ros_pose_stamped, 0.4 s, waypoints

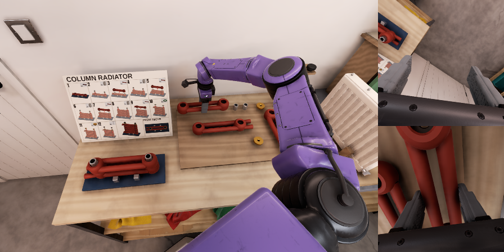R 594 -435 74, 0 0 -100, 90 -43 0, 56. L 470 370 460, 0 0 -100, 0 100 0, 94. Base. Head -33 52. Camera 115 -43 694, 52 -34 -79, -54 -84 0
right_pose: {position: {x: 0.5937, y: -0.4350, z: 0.0743}, orientation: {x: 0.847, y: 0.532, z: 0.000, w: 0.000}}
right_gripper: {position: 0.0557}
left_pose: {position: {x: 0.4702, y: 0.3704, z: 0.4602}, orientation: {x: 0.000, y: -1.000, z: -0.001, w: 0.001}}
left_gripper: {position: 0.0940}
base: {forward: 0.0000, left: 0.0000, turn_left: 0.000}
head: {pan: -0.574, tilt: 0.902}

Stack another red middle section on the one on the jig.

right_pose: {position: {x: 0.5619, y: -0.2784, z: 0.1314}, orientation: {x: 0.847, y: 0.532, z: 0.000, w: 0.001}}
right_gripper: {position: 0.0441}
left_pose: {position: {x: 0.4688, y: 0.3720, z: 0.4603}, orientation: {x: 0.000, y: -1.000, z: 0.000, w: 0.000}}
base: {forward: 0.0001, left: 0.0000, turn_left: 0.000}
head: {pan: -0.572, tilt: 0.901}
